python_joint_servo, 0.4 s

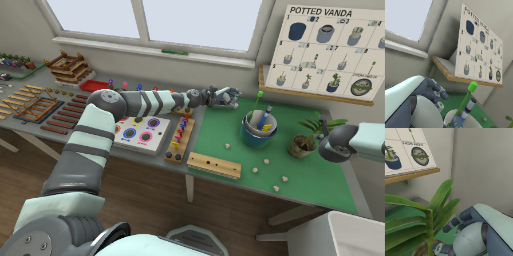R joints 133 32 18 110 47 35 68, 583 -368 964, 68 15 -72, 21 -98 0, 12, tips 13 22 104, 13 56 105, 5 37 62, -8 34 56. L joints 97 23 56 74 -19 -9 4, 638 -53 1026, -12 -96 -26, -99 12 0, 21, tips 14 -16 90, 14 -62 92, 5 -37 63, -8 -34 56. Torso joints 718. Base. Head 15 51. Camera 129 18 1445, 60 16 -78, 25 -97 0
right.servo_j([2.326, 0.565, 0.317, 1.922, 0.815, 0.606, 1.194])
right.gripper.move(0.012)
right.move_thumb(0.013, 0.022, 0.104)
right.move_index(0.013, 0.056, 0.105)
right.move_middle(0.005, 0.037, 0.062)
right.move_ring(-0.008, 0.034, 0.056)
left.servo_j([1.689, 0.405, 0.985, 1.287, -0.324, -0.160, 0.063])
left.gripper.move(0.021)
left.move_thumb(0.014, -0.016, 0.090)
left.move_index(0.014, -0.062, 0.092)
left.move_middle(0.005, -0.037, 0.063)
left.move_ring(-0.008, -0.034, 0.056)
torso.move(0.718)
base.move(0.000, 0.000, 0.000)
head.move(0.255, 0.895)

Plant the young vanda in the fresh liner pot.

right.servo_j([2.232, 0.479, 0.377, 1.832, 0.930, 0.552, 1.352])
right.move_middle(0.005, 0.036, 0.063)
left.servo_j([1.687, 0.403, 0.985, 1.283, -0.325, -0.163, 0.064])
left.move_thumb(0.014, -0.015, 0.090)
left.move_index(0.014, -0.062, 0.091)
left.move_ring(-0.008, -0.034, 0.055)
